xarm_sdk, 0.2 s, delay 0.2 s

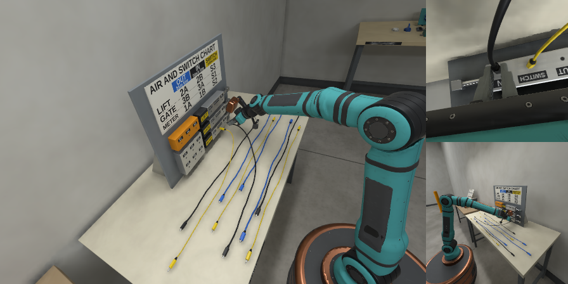R 718 -478 75, 75 -13 -65, 17 98 0, 14. Camera 409 413 756, 34 -68 -65, -93 -34 -13
arm.set_servo_cartesian([717.7, -477.9, 74.6, 179.7, 49.4, 169.8])
arm.set_gripper_position(104)

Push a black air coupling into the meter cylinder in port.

arm.set_servo_cartesian([723.1, -480.1, 73.5, 179.7, 48.8, 170.2])
arm.set_gripper_position(4)
